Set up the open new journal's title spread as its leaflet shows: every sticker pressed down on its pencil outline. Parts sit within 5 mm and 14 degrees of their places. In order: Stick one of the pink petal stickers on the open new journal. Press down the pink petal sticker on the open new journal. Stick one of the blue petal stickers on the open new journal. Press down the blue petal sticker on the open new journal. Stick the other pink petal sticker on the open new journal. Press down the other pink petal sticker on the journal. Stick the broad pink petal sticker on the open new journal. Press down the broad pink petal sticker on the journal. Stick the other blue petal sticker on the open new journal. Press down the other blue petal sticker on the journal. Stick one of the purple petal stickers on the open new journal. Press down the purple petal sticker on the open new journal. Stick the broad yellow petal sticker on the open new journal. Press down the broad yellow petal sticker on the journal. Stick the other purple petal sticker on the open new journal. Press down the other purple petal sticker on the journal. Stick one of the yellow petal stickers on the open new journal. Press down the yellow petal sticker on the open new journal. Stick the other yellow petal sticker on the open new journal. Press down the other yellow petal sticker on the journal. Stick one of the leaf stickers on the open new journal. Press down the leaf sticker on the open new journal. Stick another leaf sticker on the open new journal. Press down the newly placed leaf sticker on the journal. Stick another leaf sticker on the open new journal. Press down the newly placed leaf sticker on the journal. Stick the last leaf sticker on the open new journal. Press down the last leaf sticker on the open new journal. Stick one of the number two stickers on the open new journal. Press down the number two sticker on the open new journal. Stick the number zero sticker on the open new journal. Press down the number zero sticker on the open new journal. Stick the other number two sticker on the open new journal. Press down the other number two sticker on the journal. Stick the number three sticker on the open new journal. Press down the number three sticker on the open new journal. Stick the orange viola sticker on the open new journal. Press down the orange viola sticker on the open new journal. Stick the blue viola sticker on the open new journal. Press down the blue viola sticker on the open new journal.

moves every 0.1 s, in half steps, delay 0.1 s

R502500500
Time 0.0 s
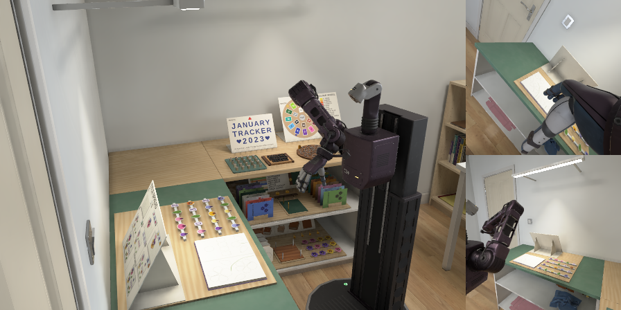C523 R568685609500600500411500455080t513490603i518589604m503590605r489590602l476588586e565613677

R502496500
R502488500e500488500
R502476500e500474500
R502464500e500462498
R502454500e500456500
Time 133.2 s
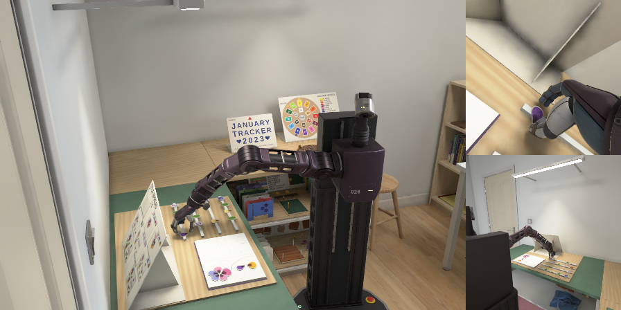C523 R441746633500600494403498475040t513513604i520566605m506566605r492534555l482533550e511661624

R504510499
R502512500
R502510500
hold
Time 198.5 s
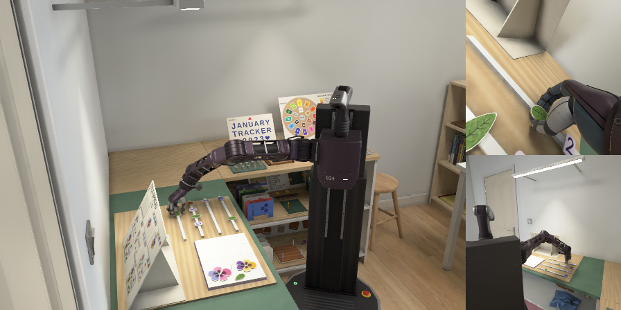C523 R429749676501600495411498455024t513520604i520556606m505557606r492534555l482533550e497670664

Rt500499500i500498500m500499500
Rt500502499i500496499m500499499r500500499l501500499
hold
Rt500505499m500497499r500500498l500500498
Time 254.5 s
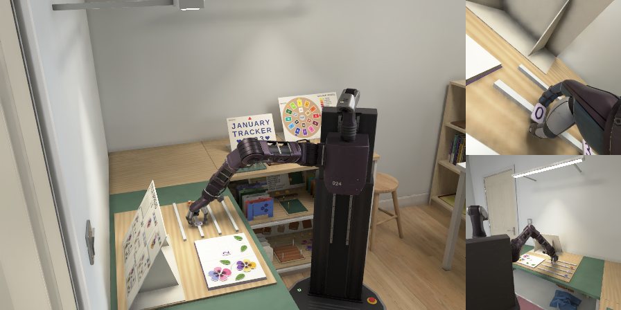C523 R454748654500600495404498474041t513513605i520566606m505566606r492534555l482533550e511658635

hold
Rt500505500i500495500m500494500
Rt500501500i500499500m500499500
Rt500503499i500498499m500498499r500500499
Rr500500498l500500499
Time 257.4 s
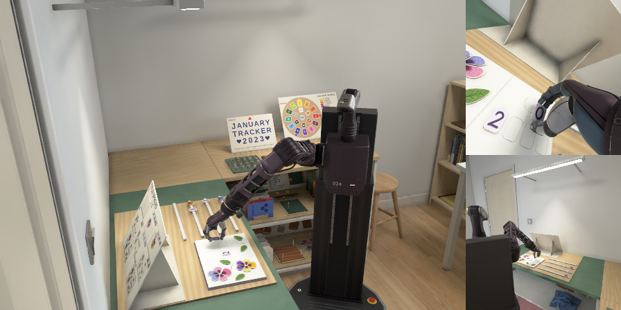C523 R477741610499600495401498486031t513517605i520561605m505561605r492534553l482533547e546650609

R529520492500484500500e515522486
R514514499
R506512499
R502510500
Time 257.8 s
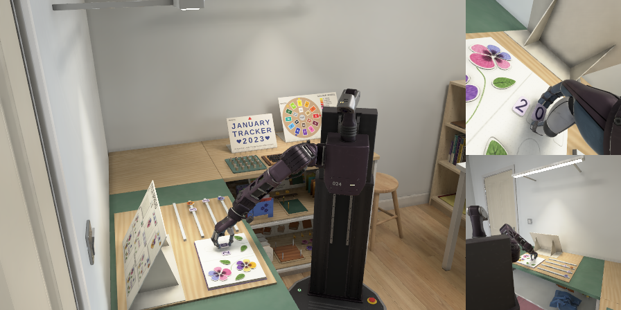C523 R483746607499600495403498476031t513517605i520561605m505561605r492534553l482533547e551655606

R502506502
R502502502
hold
hold
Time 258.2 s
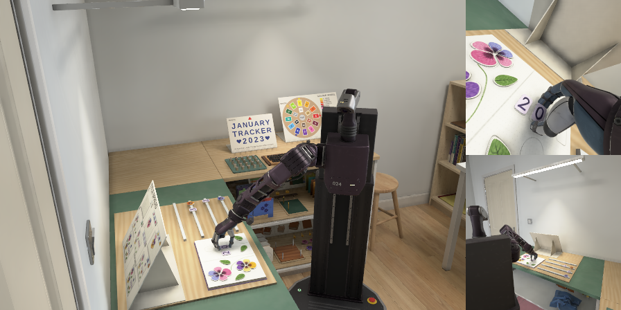C523 R483747607500600495403498476031t513517605i520561605m505561605r492534553l482533547e551657605

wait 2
Rt501502500i500499500
Rt500501500i500500501m500499500
Rt500498500i500502500m500502500
Rt500496500i500504500m500504500
Rm500504500
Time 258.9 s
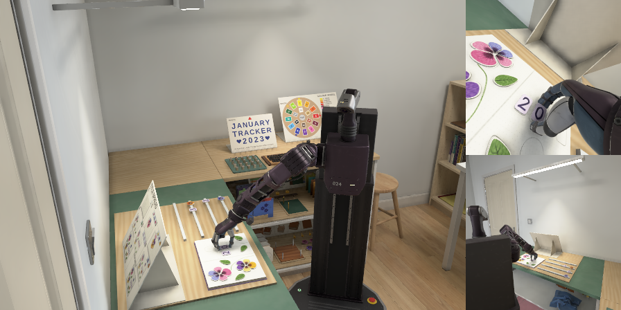C523 R483747607500600495403498476032t513516605i520562606m505562605r492534553l482533547e551657605

hold
Rr500500501l500500501
Ri500501500r500500502
R502496502
R502490502l500500501
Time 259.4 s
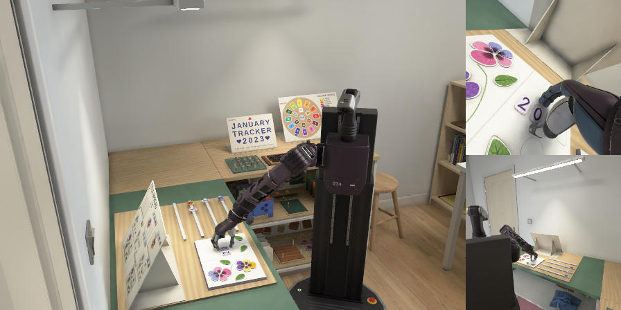C523 R483747607500600495403498476040t513513605i520565605m505565605r492534554l482533548e551657605

R511486504501500496500r500499501l500500501
R526488507503500485500
R533492509504500481500
R526494509503500485500l501500501
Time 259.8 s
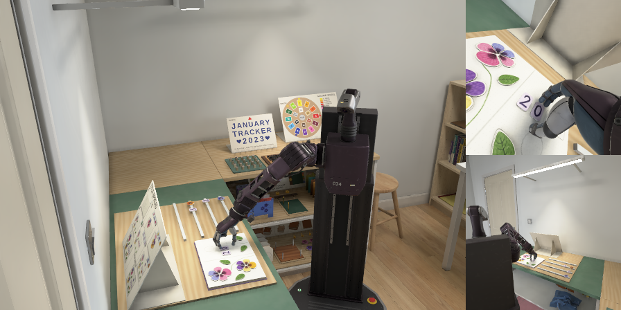C523 R486745608506600496403505476040t513513605i520566605m505565605r492534555l482533549e550653607

R517500504502500491500
R509510502
R504514501
hold
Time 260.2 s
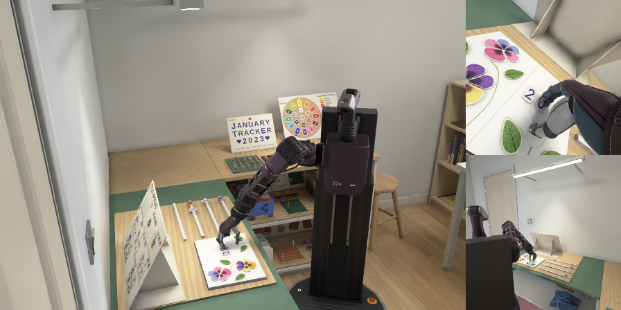C523 R489746609511599497403510476040t513513605i520565605m505565605r492533555l482533550e547648610

R502502502m500501501
R502490502m500501501
R502478502
R502470500
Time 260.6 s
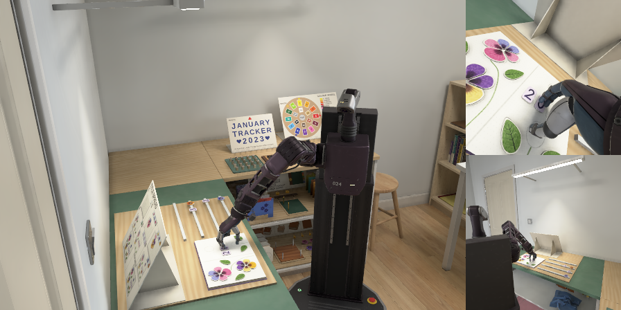C523 R489745609511599497403510476040t513513605i520566605m505566605r492533555l482533550e547648610

R502472502
R502480502
hold
hold
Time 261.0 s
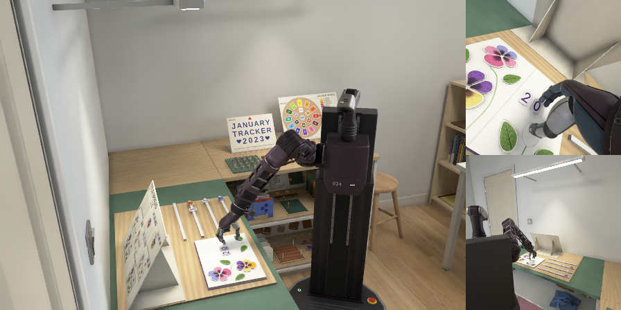C523 R489741609511599497403510476040t513513605i520566605m505566606r492533555l482533550e547643613

hold
R498490517
R490482539
R482478569498500502500e475488518
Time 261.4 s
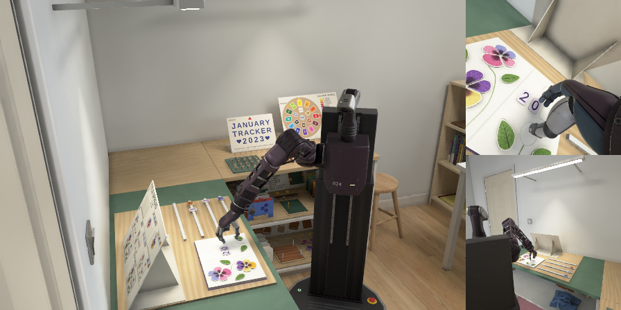C523 R489740610511599498403510476040t513513605i520566605m505566606r492533555l482533550e547642613

R473482594499498504500e463496518
R466490616499498504500e445508522
R463498631499498504500e427518532
R462504637499500504500e416524545
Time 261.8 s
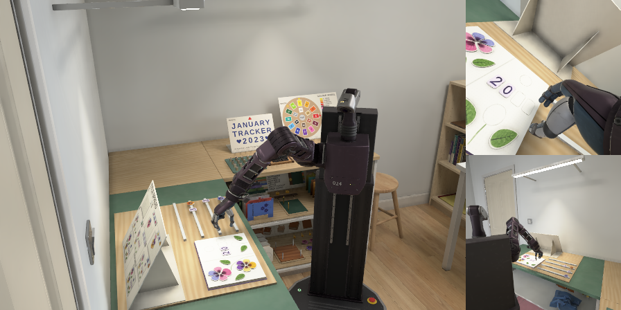C523 R483737631509600497403508475040t513513605i520566605m505566606r492533555l482533550e540641617

R461504640499500506500e408526557
R459504640499500506500e407528569
R461506640499498506500e409528581
R463508639e415532590
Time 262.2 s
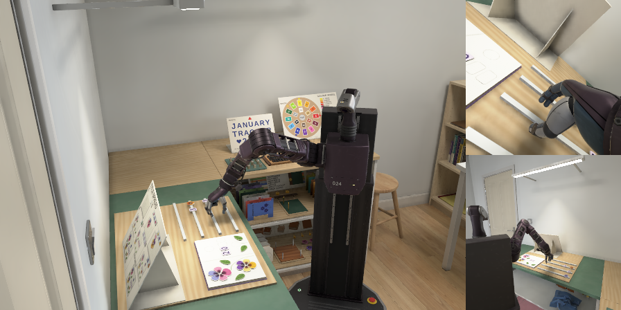C523 R474738659505600496403504474040t513513605i520566605m505566606r492533555l482533550e522646629

R460508638499500506500e423536597
R461510633499500506500e433540598
R464512628499500506500e442544603
R471518611499498504500
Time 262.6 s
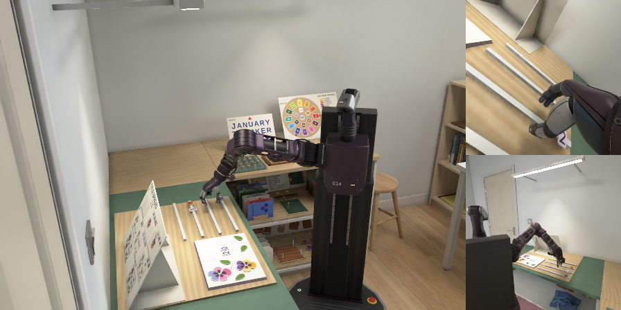C523 R467740684503600495403501474040t513513605i520566605m505566606r492533555l482533550e507653648

R476522587
R484520557501500504500
R491514533
R497508515
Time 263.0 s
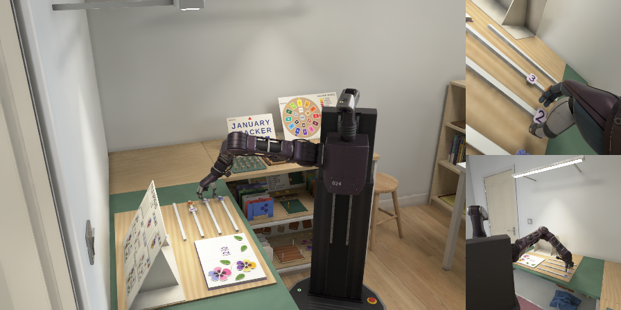C523 R462744703500600494404499473040t513513605i520566605m505566606r492533555l482533550e500661664

R499504506
R500502502
hold
hold
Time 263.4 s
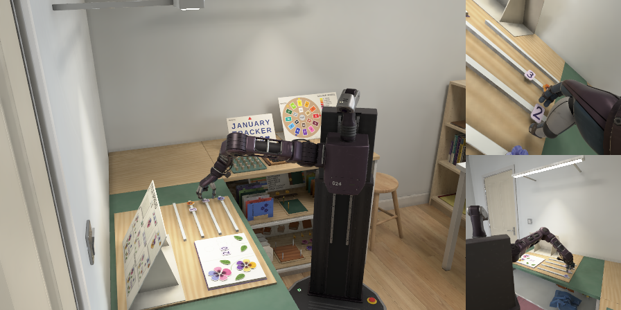C523 R461745705500600494404498473040t513513605i520566605m505566606r492533555l482533550e499662666

R502498500
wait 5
R502498498
R501498496
hold
hold
hold
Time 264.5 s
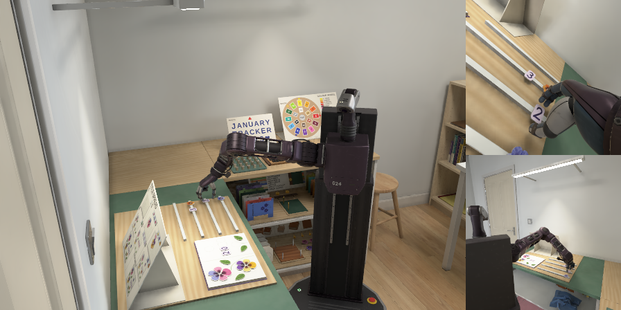C523 R461745705500600494404498473040t513513605i520566605m505566606r492533555l482533550e499662666

R496504499
R489510498
R491516498
R498518498
hold
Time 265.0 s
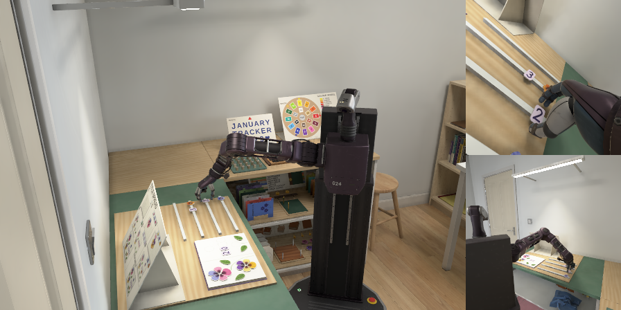C523 R459747704500600494404498473040t513513605i520566605m505566606r492533555l482533550e499663667

hold
R502500498500498500500
hold
hold
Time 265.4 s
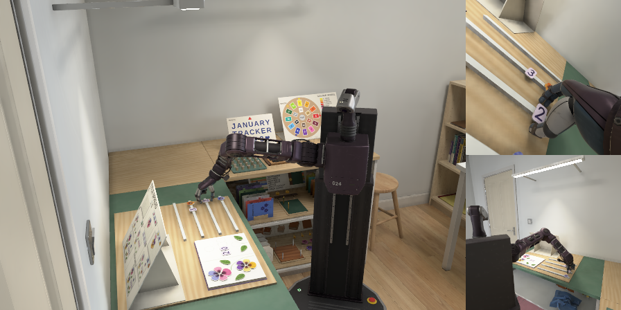C523 R459749704500600494404498473040t513513605i520566605m505566606r492533555l482533550e498664667

R502498500t500505500i500495500m500494500
hold
Rt500505500i500495500
R502498500t500502500i500498500
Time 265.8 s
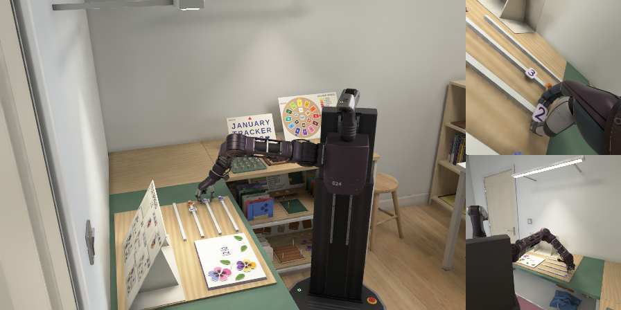C523 R459749704500600494404498472032t513516605i520562605m505561606r492533555l482533550e498664668

Rt500503499m500498499r500501499l500500499
Rt500504499i500498499m500497499r500500498l500500498
hold
Rr500500498
Rl500500499
hold
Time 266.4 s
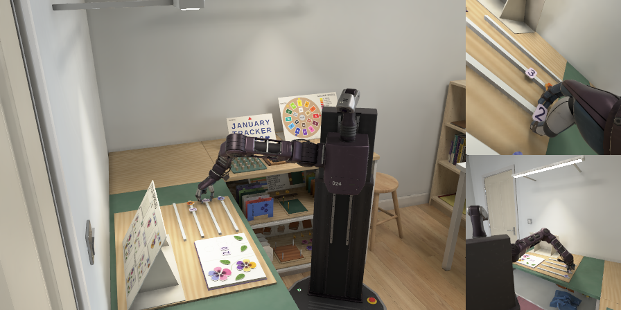C523 R459749705500600494404498472031t513517604i520560605m505561605r492534553l482533548e498664668

R500494500
R502488500
R502482498
R502480498
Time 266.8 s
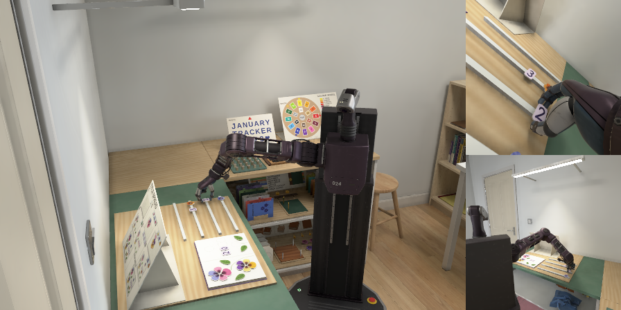C523 R459747705500600494404498472031t513517604i520560605m505561605r492534553l482533548e498664667

R502486500
R502494500
hold
hold
R505488485
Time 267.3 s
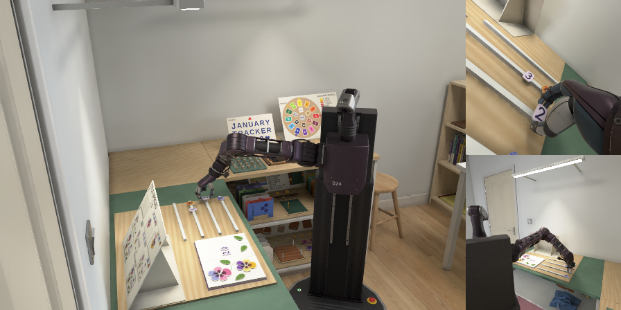C523 R459745705500600494404498472031t513517604i520560605m505561605r492534553l482533548e499663666

R507476466
R509464437500498500500
R514462413
R519466391500500500500e541452417
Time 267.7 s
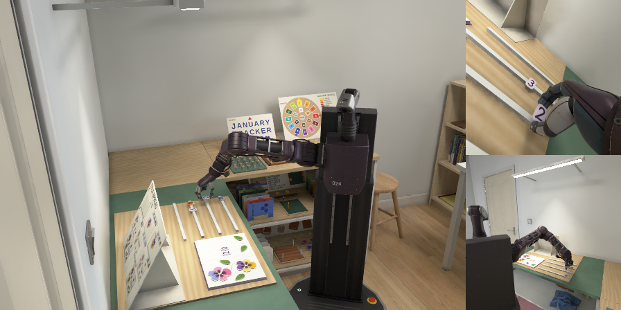C523 R460742700500600494404498472031t513517604i520560605m505561605r492534553l482533548e501659660

R524474374500502500500e552452411
R526480365500504500500
R528488367500506500500
R532494366500506500500
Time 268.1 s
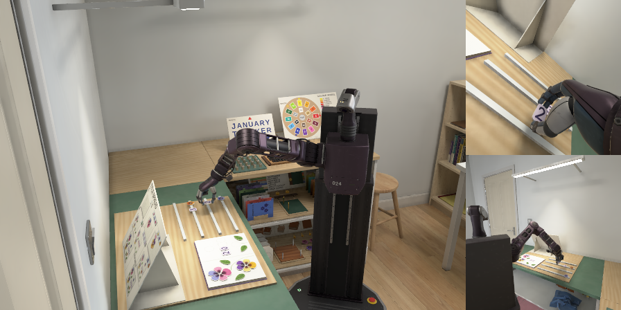C523 R464736674499600495404498473031t513517604i520560605m505561605r492534553l482533548e511650641

R536500365500506498500e578484418
R539504367e580490427
R541510368498502500500e580498434
R542518372e577510438
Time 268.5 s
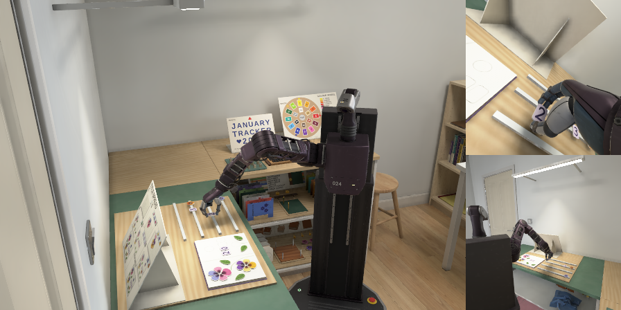C523 R470735647500600495403499477031t513517604i520560605m505561605r492534553l482533548e527647623

R544526380500498500500e570518446
R538532402500494500500e552526458
R531532424500492500500e538530467
R522528450
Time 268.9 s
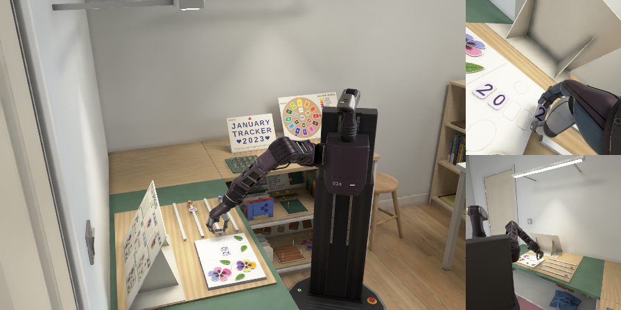C523 R478741622499600495403498476031t513517604i520560605m505561605r492534553l482533548e541650612

R516524468498496500500
R509518486
R503512495
R502508500
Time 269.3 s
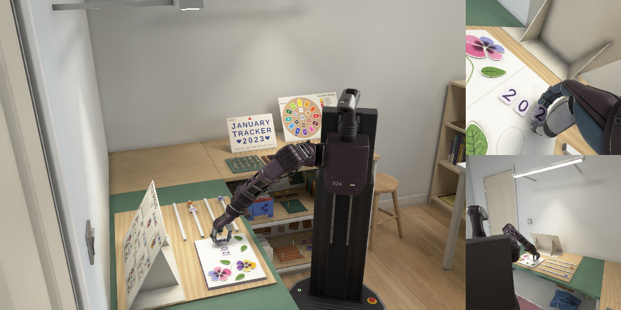C523 R481746614500600494404498473031t513517604i520560605m505561605r492534553l482533548e545655608

R502506502
hold
hold
hold
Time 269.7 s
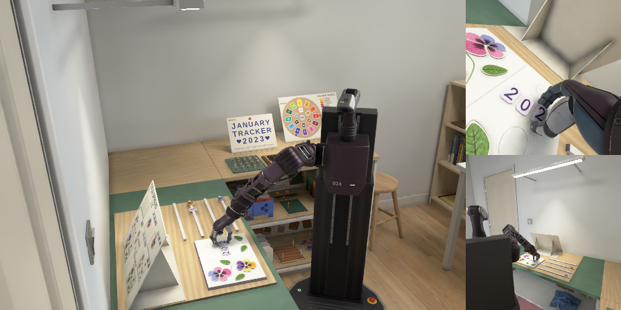C523 R481747614500600494404498473031t513517604i520560605m506561605r492534553l482533548e545657607

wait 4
R501500504
hold
hold
hold
Rt500502500m500498500
Rt500501500i500499500m500499500
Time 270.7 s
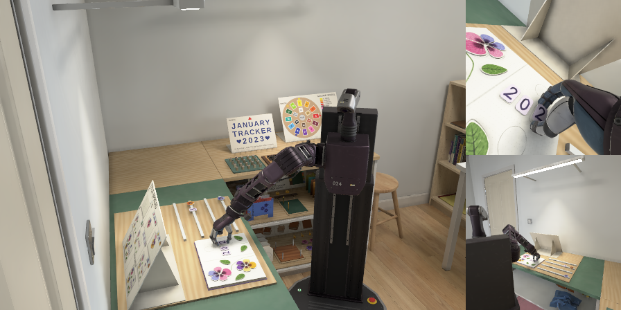C523 R481747615500600494404498473031t513517604i520560605m506561605r492534553l482533548e545657607

Rt500499500i500501500m500501500
Rt500497500i500504500m500504500
Rt500496500i500504500m500504500
hold
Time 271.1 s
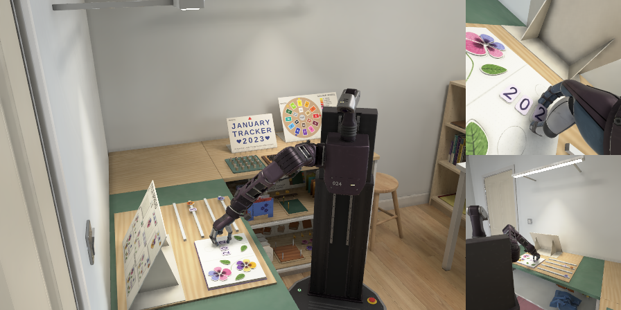C523 R481747615500600494404498473033t513516604i520562605m506562605r492534553l482533548e545657607

Rm500502500
Rt500497500m500502500
R502498502t500497500
R502494502t500497500
R504488501502500498500
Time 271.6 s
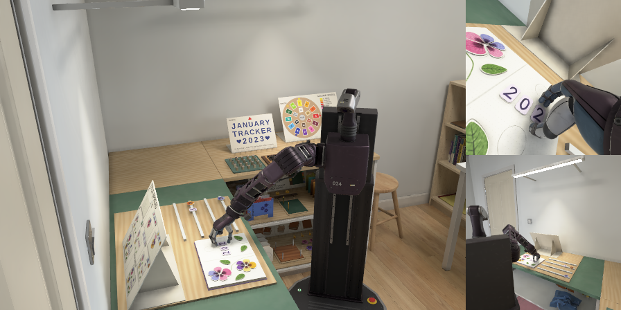C523 R481747615500600494404498473040t513512604i520565605m506565605r492534553l482533548e545657607

R518486506504500491500t499500500i500501500m500501500r500500501l500500501
R532488514504500483500t500501500r500500502
R532492514504500483500
R523498509503500487500t500501500l500500501
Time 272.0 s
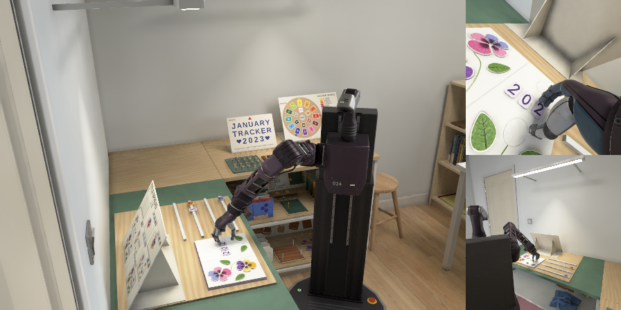C523 R485745616507600496404506473041t513512604i520565605m506566605r492534554l482533548e544651610

R513506505r500500501l500500501
R507514503
R502512502
R502506500
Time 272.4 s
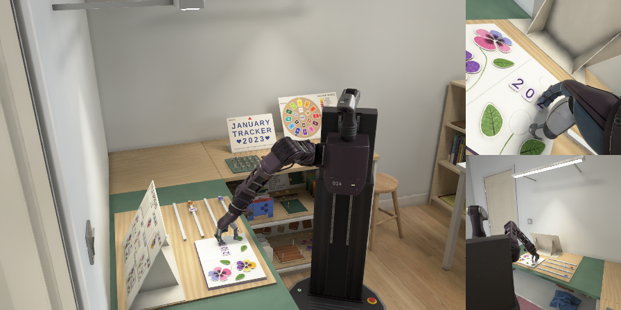C523 R487746617511599497404510473040t513512604i520565605m506566604r492534555l482533549e543649611

R502496502
R502486502i499501500
R502474500m499501501e496468519
R502468500
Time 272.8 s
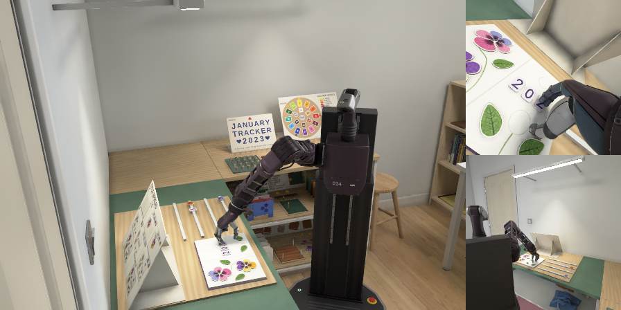C523 R487745617511599498404510473041t513513604i520566605m506566605r492534555l482533549e543648612

R502476502
R502486502m500499500
hold
hold
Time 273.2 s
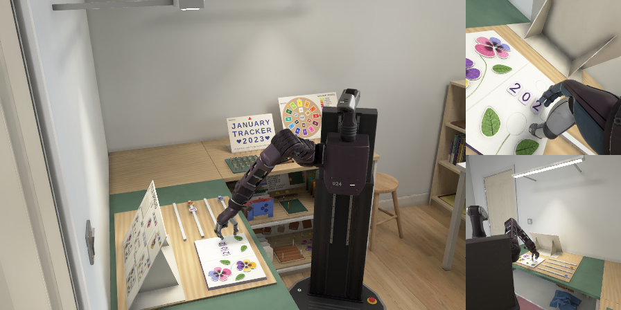C523 R487741617511599498404510473041t513513604i519566605m505567606r492534555l482533549e543643615

hold
R493490516
R482482532500500502500
R469480556
R457484575499500504500
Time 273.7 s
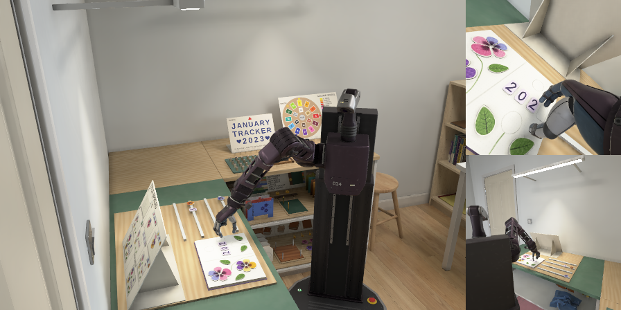C523 R485739620511599498404510473041t513513604i519566605m505566605r492534555l482533549e541641616

R445492594497500505500
R437498608497500507500e423514550
R435502614499500506500e415518561
R435504614499500506500e418522567
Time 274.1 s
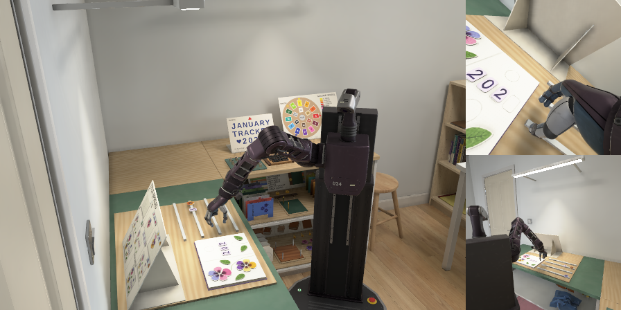C523 R476737635509600497404508473041t513513604i519566605m505566605r492534555l482533549e529642624

R434504612499500506500e423528570
R434508612497502507500e428532575
R434510612498502509500e432536582
R439514605e442540580
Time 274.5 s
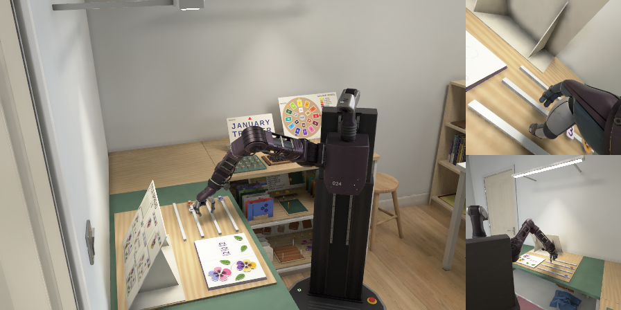C523 R461739661505600495404503473041t513513604i519566605m505566605r492534555l482533549e513647639

R450518589499500506500e452540572
R460522570
R473518547
R486514528501502504500
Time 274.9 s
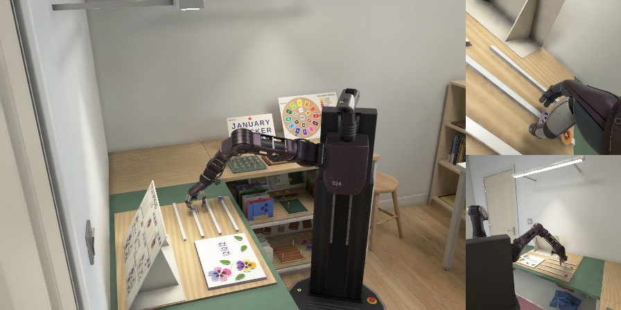C523 R451742679501600494404500473041t513513604i519566605m505566605r492534555l482533549e504655654

R493508514
R497504507
hold
R502500500
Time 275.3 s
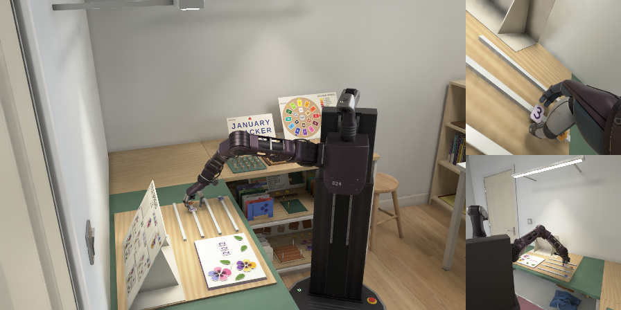C523 R447745684500600495404498473041t513513604i519566605m505566605r492534555l482533549e502658657

R502500500
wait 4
R502498498
hold
hold
hold
R496504499
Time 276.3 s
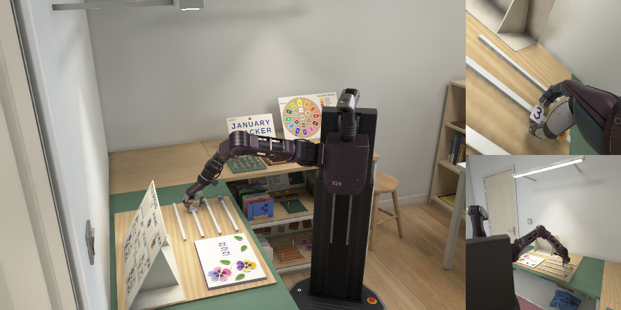C523 R447745684500600495404498474041t513513604i519566605m505566605r492534555l482533549e502658657

R491510498
R491516498
R496518499
hold
